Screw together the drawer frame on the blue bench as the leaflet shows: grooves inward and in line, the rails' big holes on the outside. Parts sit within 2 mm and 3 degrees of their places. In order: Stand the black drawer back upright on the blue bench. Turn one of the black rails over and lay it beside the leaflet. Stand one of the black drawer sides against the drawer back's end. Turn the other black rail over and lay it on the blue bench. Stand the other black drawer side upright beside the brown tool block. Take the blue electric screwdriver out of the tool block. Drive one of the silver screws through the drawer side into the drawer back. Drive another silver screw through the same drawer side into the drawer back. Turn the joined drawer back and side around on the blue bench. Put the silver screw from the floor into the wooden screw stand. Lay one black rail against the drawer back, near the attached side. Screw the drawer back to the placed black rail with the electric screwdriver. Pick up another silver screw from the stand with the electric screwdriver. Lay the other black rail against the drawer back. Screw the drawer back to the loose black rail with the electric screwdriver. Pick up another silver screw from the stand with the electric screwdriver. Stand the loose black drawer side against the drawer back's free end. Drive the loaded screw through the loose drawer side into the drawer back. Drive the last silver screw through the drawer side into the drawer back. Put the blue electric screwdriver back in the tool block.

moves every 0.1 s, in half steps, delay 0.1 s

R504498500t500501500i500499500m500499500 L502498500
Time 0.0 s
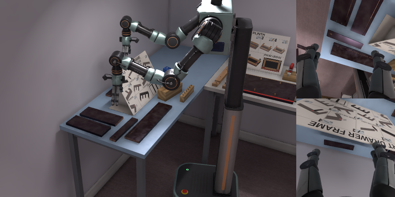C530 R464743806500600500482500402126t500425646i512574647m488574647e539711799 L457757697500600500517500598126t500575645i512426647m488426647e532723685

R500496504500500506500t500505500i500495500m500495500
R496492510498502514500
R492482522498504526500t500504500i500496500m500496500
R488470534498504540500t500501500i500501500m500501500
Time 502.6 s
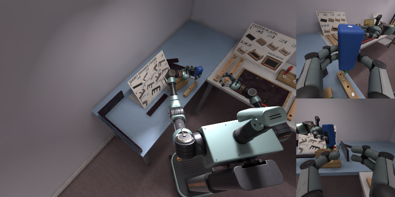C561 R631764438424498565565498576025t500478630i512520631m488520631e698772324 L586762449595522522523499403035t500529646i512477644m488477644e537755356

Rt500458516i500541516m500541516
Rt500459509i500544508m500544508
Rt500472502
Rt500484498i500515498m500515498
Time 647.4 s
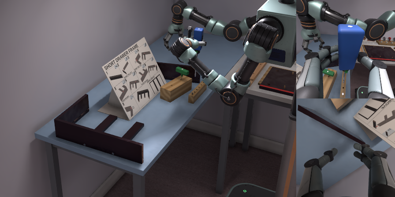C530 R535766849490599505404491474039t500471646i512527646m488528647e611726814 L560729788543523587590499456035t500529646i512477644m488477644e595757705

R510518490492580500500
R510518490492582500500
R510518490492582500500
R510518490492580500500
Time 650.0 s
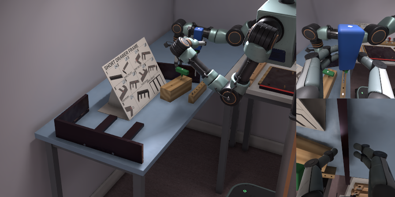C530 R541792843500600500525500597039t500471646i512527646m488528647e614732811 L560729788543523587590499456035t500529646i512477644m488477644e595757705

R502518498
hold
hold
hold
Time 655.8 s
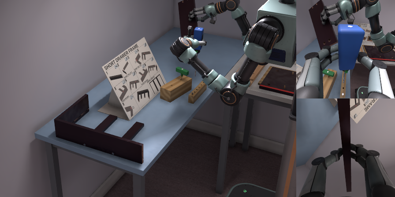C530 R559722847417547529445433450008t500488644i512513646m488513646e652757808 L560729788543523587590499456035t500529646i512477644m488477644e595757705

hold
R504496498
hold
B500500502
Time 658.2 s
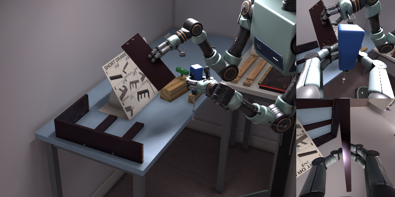C530 R504722717423547456502433426008t500488644i512513646m488513646e596757764 L550729680462523590592499539035t500529646i512477644m488477644e633757653

B500505550
B500504540
B500503530
B500502521
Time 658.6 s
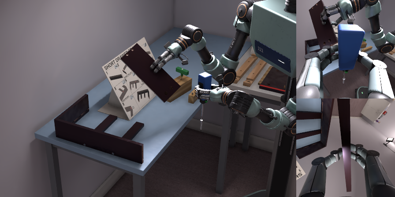C530 R506723694430547446512433426008t500488644i512513646m488513646e591757752 L556729663450523584586499551035t500529646i512477644m488477644e644757648

B500501511
hold
hold
R504510504508496500500 L502488502
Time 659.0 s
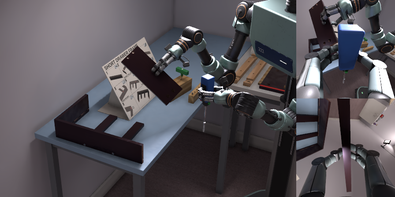C530 R507722690431547444514433427008t500488644i512513646m488513646e590757748 L558729660448523582584499554035t500529646i512477644m488477644e647757647

R508526506518492498500 L504476500
R514550508534486496500 L504456500
R522568512546482494500 L504444500
R528578514552476492500 L504438500
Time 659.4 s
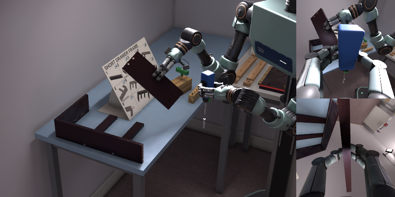C530 R509731691436557449518446418008t500488644i512513646m488513646e590757748 L558723660448523582584499554035t500529646i512477644m488477644e645756646

R534580514556470490500 L504440500
R536580512554464488500 L504450502
R534576508550462486500 L502466502
R524580500548458482500
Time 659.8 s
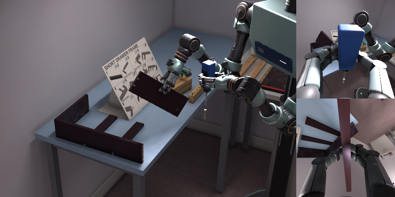C530 R515749694452579463536479409008t500488644i512513646m488513646e595757742 L558712660448523582584499554035t500529646i512477644m488477644e639753643

R510582490544456480500
R500590480542452480500t500533479i500468481 L504498500
R496590474538452480500
R500588472536448478500
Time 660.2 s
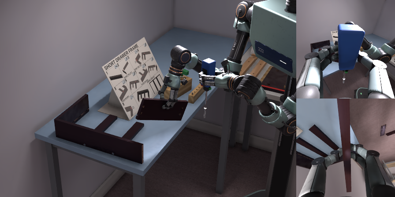C530 R517768692474594478562499422008t500488644i512513646m488513646e593755736 L558711660448523582584499554035t500529646i512477644m488477644e638753642

R506580476532450478500
R510572476528452478500
R508560476522458480500
R498542470514472488500
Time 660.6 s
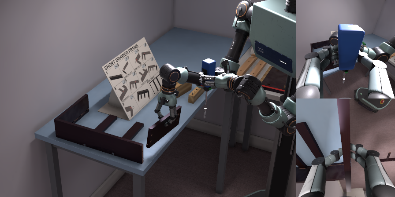C530 R518785687495600495586502448008t500488644i512513646m488513646e588751729 L558711660448523582584499554035t500529646i512477644m488477644e638753642

R488530466508486494500
R482520462
R480516464500498500500
R486510472
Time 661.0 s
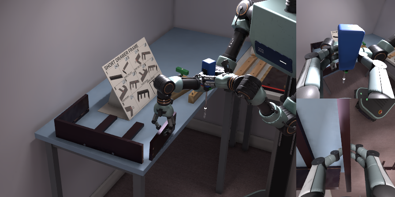C530 R515793679500600500590500457008t500488644i512513646m488513646e582746723 L558711660448523582584499554035t500529646i512477644m488477644e638753642

R492504482
R498498492
hold
hold
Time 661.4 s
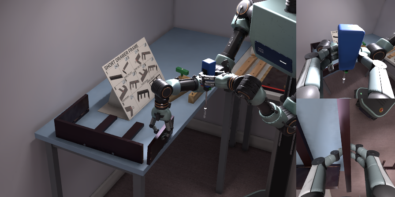C530 R513794676500600500591500458008t500488644i512513646m488513646e579742721 L558711660448523582584499554035t500529646i512477644m488477644e638753642

hold
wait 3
R500496500
hold
hold
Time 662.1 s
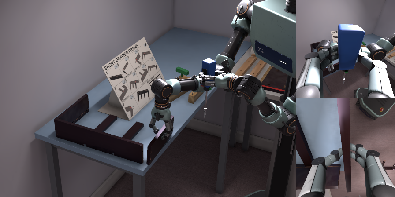C530 R513794676500600500591500458008t500488644i512513646m488513646e579742721 L558711660448523582584499554035t500529646i512477644m488477644e638753642

hold
R500498506500500498500
R496500508498500494500
R490500512498500490500
R486500516496500488500
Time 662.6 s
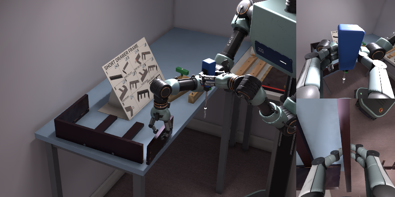C530 R513794676502600500591498458008t500488644i512513646m488513646e577742721 L558711660448523582584499554035t500529646i512477644m488477644e638753642

R486502518496500488500
R488502516498500492500
R494500508498500496500
R498498504
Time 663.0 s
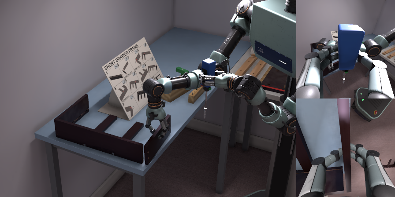C530 R510796679510599498590490458008t500488644i512513646m488513646e571739724 L558711660448523582584499554035t500529646i512477644m488477644e638753642

R500496502500500500500
hold
hold
hold
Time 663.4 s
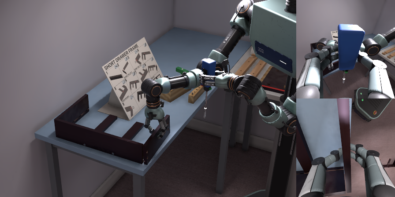C530 R509796679511599498590489458008t500488644i512513646m488513646e570738724 L558711660448523582584499554035t500529646i512477644m488477644e638753642

hold
R506494500500502502500
R506494498502502504500
R506494496502504506500t500533480i500468480m500468481
R506496496502504506500
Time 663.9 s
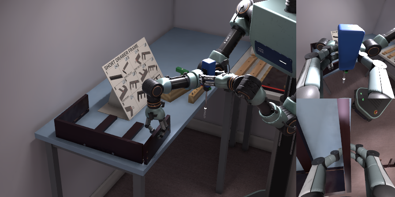C530 R509796679509600498590491457008t500488644i512513646m488513646e571739724 L558711660448523582584499554035t500529646i512477644m488477644e638753642

R506498496500504506500
hold
hold
R498496504
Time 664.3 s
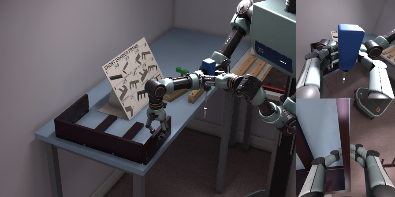C530 R510796678506600498589494455008t500488645i512512646m488513646e573740723 L558711660448523582584499554035t500529646i512477644m488477644e638753642

R498498504
R498498504
hold
R502498502
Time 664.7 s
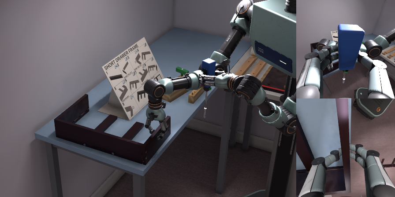C530 R509796679506600498589494455008t500487645i512512646m488513646e573740724 L558711660448523582584499554035t500529646i512477644m488477644e638753642

hold
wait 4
R502496500502500502500
R502494500502500504500
R502492500504500506500
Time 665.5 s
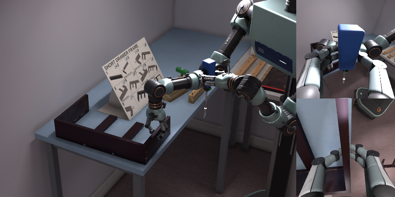C530 R509796679505600499589495455008t500487645i512512646m488513646e573740723 L558711660448523582584499554035t500529646i512477644m488477644e638753642

R502492502504502506500
R502494500502502506500
R502498500502500504500
hold
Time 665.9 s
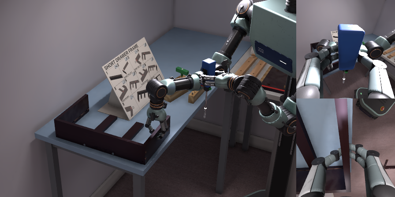C530 R509796678501600501589500454008t500487645i512512646m488513646e574741723 L558711660448523582584499554035t500529646i512477644m488477644e638753642

R504498502
hold
R504500502
hold
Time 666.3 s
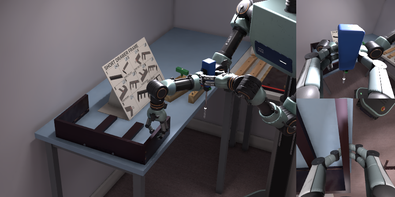C530 R509796678500600501589500454008t500487645i512512646m488512646e575741722 L558711660448523582584499554035t500529646i512477644m488477644e638753642

hold
R502498502
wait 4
R502500502t500519491i500483492m500483492
Rt500501500i500499500m500499500
Rt500498500i500501500m500501500
Rt500498500i500502500m500502500
Rt500497500i500503500m500503500
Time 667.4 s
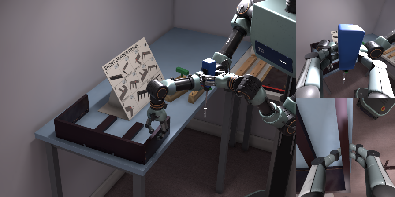C530 R509796678500600501589500454010t500486645i512513646m488514646e575740722 L558711660448523582584499554035t500529646i512477644m488477644e638753642

Rt500492500i500508500m500508500
Rt500488500i500512500m500512500
Rt500491500i500509500m500509500
hold
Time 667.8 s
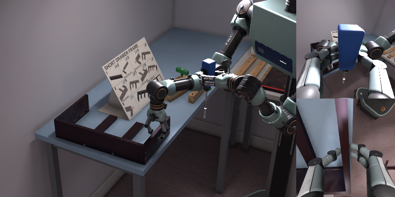C530 R509797678501600502589500454025t500478646i512520646m488521646e575740722 L558711660448523582584499554035t500529646i512477644m488477644e638753642

hold
R502490500
R502476500
R502456502
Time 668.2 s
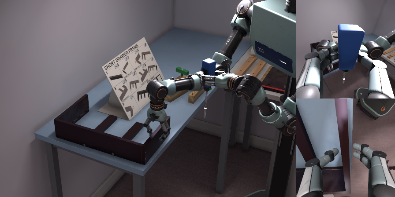C530 R509796678501600502589500454035t500473646i512525646m488526646e575740722 L558711660448523582584499554035t500529646i512477644m488477644e638753642

R502438502
R504434502
R502446500
R502466500
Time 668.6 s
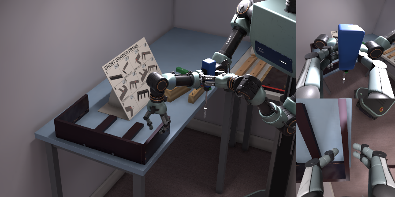C530 R509786679500600501589500454035t500473646i512526646m488526646e574740721 L558711660448523582584499554035t500529646i512477644m488477644e638753642

hold
hold
R502498502
hold
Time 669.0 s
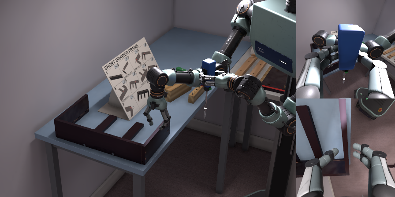C530 R509782678501600501589500454035t500473646i512526646m488526646e574739721 L558711660448523582584499554035t500529646i512477644m488477644e638753642

Rt500497501i500503501m500503501
Rt500486504i500514504m500514504
Rt500473504i500528504m500528504
Rt500462500i500540500m500540500
Rt500466497i500536497m500536497
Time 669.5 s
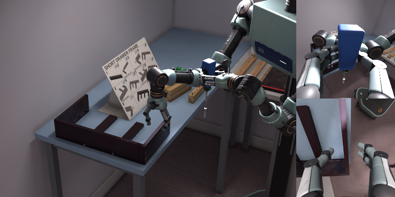C530 R509782678501600501589500454072t500455650i512544651m488544651e574739721 L558711660448523582584499554035t500529646i512477644m488477644e638753642

Rm500523496
Rt500488497
hold
hold
